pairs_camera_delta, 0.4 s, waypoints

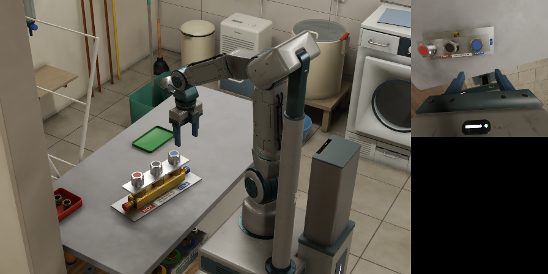R -63 2 2129, 0 84 55, 69 -40 61, 70. Base. Camera 1387, 0 -84 -55

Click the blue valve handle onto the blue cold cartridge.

position x=+9 y=+1 z=-8 rotation rx=-0.1 ry=+0.1 rz=-0.1 | base forward=+0 left=+0 turn_left=+0.0
